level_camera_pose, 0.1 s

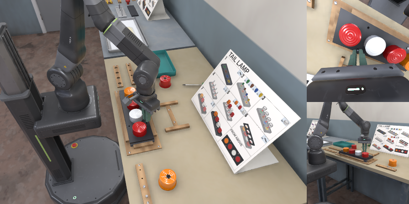R -28 693 636, 0 100 0, -68 0 73, 8. Base. Camera 760, 0 69 73, 100 0 0
R493673409500600500432500573008 B500500500

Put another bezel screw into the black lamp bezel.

R493675409500600500432500573000
